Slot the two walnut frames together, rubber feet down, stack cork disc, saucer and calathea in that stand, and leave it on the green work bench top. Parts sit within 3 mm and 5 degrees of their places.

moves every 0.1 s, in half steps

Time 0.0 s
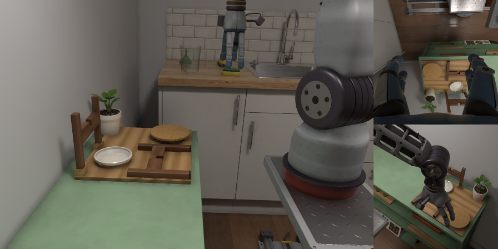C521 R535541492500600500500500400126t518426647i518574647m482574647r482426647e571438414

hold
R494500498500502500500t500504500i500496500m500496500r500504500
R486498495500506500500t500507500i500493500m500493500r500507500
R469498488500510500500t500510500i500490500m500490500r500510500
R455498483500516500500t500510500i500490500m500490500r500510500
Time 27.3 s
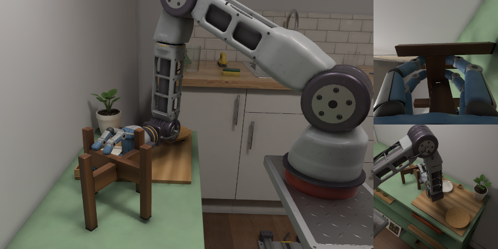C521 R452588404449499414500600500033t518475646i518524646m482524646r482475646e498495450

R500510500
R500510500
R500510500
R500508500
R500506500
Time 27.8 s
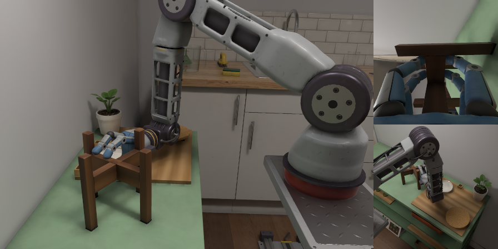C521 R452591404449499414500600499033t518475646i518524646m482524646r482475646e497497450

hold
hold
R500500500
hold
hold
hold
R500500500
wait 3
Rt500527489i500461481m500462481r500539481
Rt500510497i500485496m500485496r500515496
Rt500499500i500500501m500500501r500500501
Ri500501500
Rm500500499r500500499
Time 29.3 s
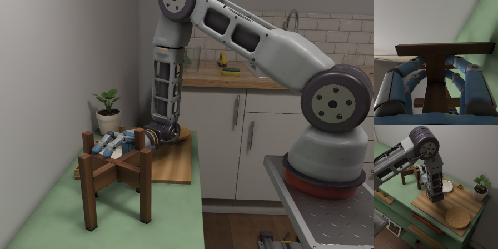C521 R452591404449500414500600499038t518472646i518526647m482526647r482473647e497497450

Rt500500499i500500499m500500499r500500499
Rt500498499i500502499m500502499r500498499
Rt500493500i500508500m500508500r500494500
Rt500491501i500510500m500511500r500491500
Rt500494501i500507500m500507500r500494500
Rt500498501i500503500
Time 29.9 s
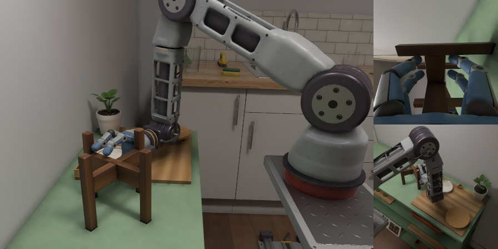C521 R452590404449500414500600500054t518464646i518535646m482535647r482465646e497497450

hold
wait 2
R504502506
R509506512
R515504525502500500500
R518500535
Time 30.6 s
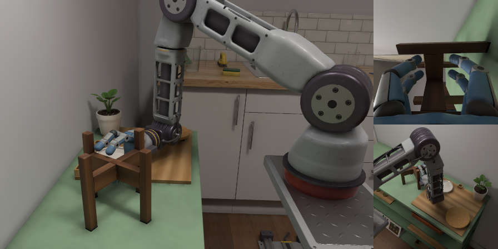C521 R454591406449500414500600500054t518465647i518535646m482535647r482465646e498498452

R523494547506496496500
R523492553512492491500
R526488563519490489500
R524486567525488487500t500498500i500502500m500502500r500498500
R522488569529488482500t500495500i500505500m500505500r500495500
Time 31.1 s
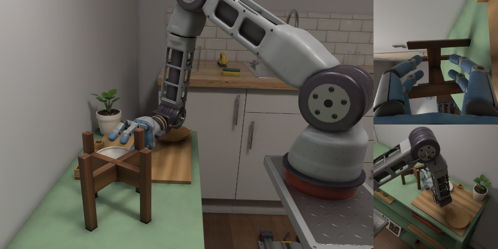C521 R460589420455514412506599512055t518464647i518535646m482535647r482465646e508490459

R522492567529488480500t500492500i500509500m500508500r500491500
R522496565531490480500t500490500i500511500m500511500r500489500
R522496563531490482500t500489500i500512500m500512500r500488500
R520496563533492482500t500488500i500512500m500512500r500488500
R520498561533494482500t500488500i500512500m500512500r500488500
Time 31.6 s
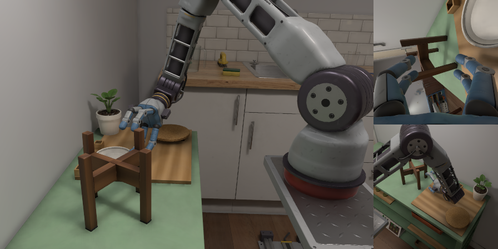C521 R465589437467543416520590538084t518450647i518550647m482550647r482450647e518479458

R519496559533496482500t500489500i500512500m500512500r500488500
R519498559531496482500t500489500i500512500m500512500r500488500
R519498559533498482500t500488500i500512500m500512500r500489500
R521500559533498482500t500487500i500511500m500512500r500489500
R521498559533500482500t500492500i500510500m500510500r500490500
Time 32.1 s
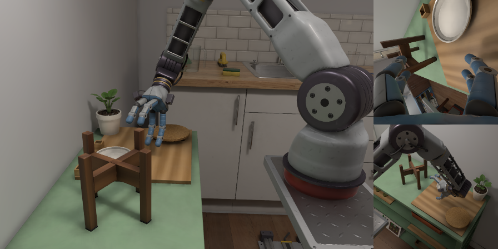C521 R471589453477569431531572562121t518431647i518568647m482568647r482432647e525470455

R520500561533500482500t500495500
R520500561535502482500m500502500
R520500561535502484500
R522502561535504484500
R524502563535504486500
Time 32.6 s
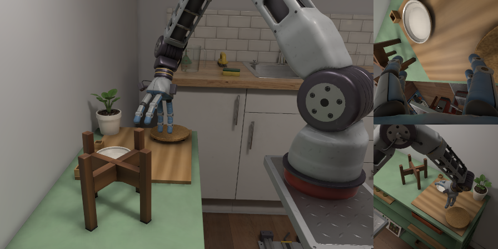C521 R476590469487588454540547579126t518426647i518575647m482574647r482426647e529465451

R524502567535504486500
R524504569535504488500
R524506571535506488500
R526510571535506488500
R524514569533506490500
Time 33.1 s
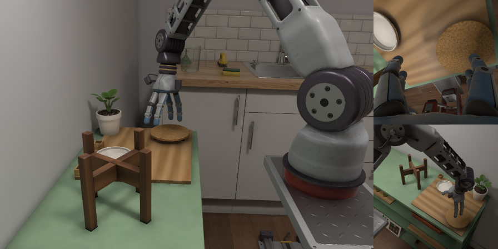C521 R482591487496598483547517586126t518426647i518574647m482574647r482426647e531462449

R522516563530506492500
R517514547522504495500
R512512529516502495500
R505506514
R502502504
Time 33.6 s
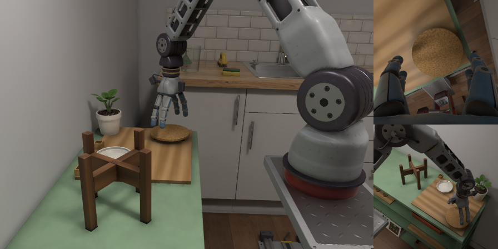C521 R486594498500600500550500586126t518426647i518574647m482574647r482426647e531463450

hold
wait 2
Rt501499499i500501499m500502499r500499499
Rt501491494i500509495m500509495r500491495
Rt500482488i500519489m500519489r500481489
Rt500477483i500525484m500524484r500475484
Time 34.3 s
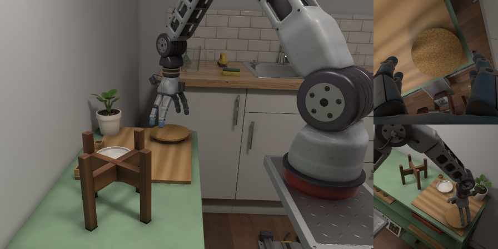C521 R486594498500600500550500586126t518414639i518586641m482585641r482414641e531463450

Rt500481485i500521486m500521486r500479486
Rm500513490
hold
Ri500501498
hold
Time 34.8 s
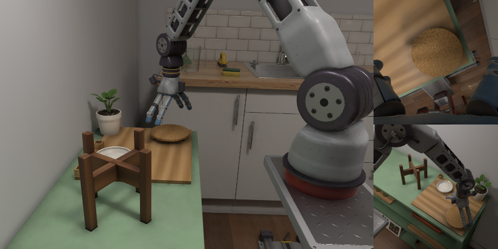C521 R486594498500600500550500586126t519399627i518602629m482602629r482398629e531463450

R500506502t500504503i500496502m500496503r500504502
R500516504t500507506i500493505m500492505r500508505
R498530506t500510509i500490506m500489507r500511507
R498544506t500505504i500498501m500499501r500501500
R498552504t500504502i500492504m500493504r500507504
